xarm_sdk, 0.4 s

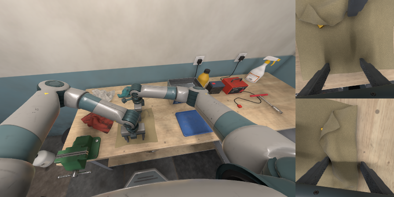R 563 -3 916, 0 0 -100, 100 -1 0, 93. L 377 36 914, -1 0 -100, 0 -100 0, 89. Base. Head -8 48. Camera 134 -11 1579, 66 -9 -75, -14 -99 0
right.set_servo_cartesian([563.3, -3.1, 915.9, 179.9, 0.2, 89.5])
right.set_gripper_position(617)
left.set_servo_cartesian([377.1, 35.7, 913.6, 180.0, 0.3, 0.3])
left.set_gripper_position(589)
base.move(0.0, 0.0, 0.0)
head.move(-8.0, 48.1)

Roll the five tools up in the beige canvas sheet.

right.set_servo_cartesian([565.6, -3.0, 916.1, 179.5, 0.3, 88.8])
right.set_gripper_position(563)
left.set_servo_cartesian([377.2, 35.8, 912.3, 179.8, 0.2, 0.3])
left.set_gripper_position(588)
base.move(-0.1, 0.0, 0.0)
